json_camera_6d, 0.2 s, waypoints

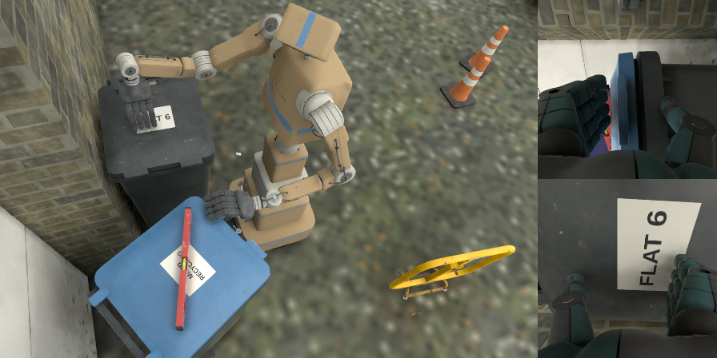R -583 -321 1706, -10 48 87, 32 85 -43, 156, tips 0 -96 181, 43 93 184, 14 93 184, -14 93 184, -43 93 184. L -238 141 1578, -97 20 -16, -4 47 88, 90, tips 0 69 179, 43 -47 183, 14 -47 183, -14 -47 183, -43 -47 183. Camera 2499, 11 -48 -87
{"right": {"position": [-0.583, -0.321, 1.706], "rotation": [0.941, -0.236, 0.242, 0.321, 0.846, -0.426], "gripper": 0.156, "thumb": [0.000, -0.096, 0.181], "index": [0.043, 0.093, 0.184], "middle": [0.014, 0.093, 0.184], "ring": [-0.014, 0.093, 0.184], "little": [-0.043, 0.093, 0.184]}, "left": {"position": [-0.238, 0.141, 1.578], "rotation": [-0.250, -0.860, 0.445, -0.044, 0.469, 0.882], "gripper": 0.090, "thumb": [0.000, 0.069, 0.179], "index": [0.043, -0.047, 0.183], "middle": [0.014, -0.047, 0.183], "ring": [-0.014, -0.047, 0.183], "little": [-0.043, -0.047, 0.183]}}

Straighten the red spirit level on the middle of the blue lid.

{"right": {"position": [-0.580, -0.320, 1.704], "rotation": [0.941, -0.236, 0.243, 0.322, 0.845, -0.426], "gripper": 0.156, "thumb": [0.000, -0.096, 0.181], "index": [0.043, 0.093, 0.184], "middle": [0.014, 0.093, 0.184], "ring": [-0.014, 0.093, 0.184], "little": [-0.043, 0.093, 0.184]}, "left": {"position": [-0.232, 0.143, 1.571], "rotation": [-0.243, -0.857, 0.453, -0.042, 0.476, 0.878], "gripper": 0.074, "thumb": [0.000, 0.030, 0.177], "index": [0.043, -0.047, 0.183], "middle": [0.014, -0.047, 0.183], "ring": [-0.014, -0.047, 0.183], "little": [-0.043, -0.047, 0.183]}}
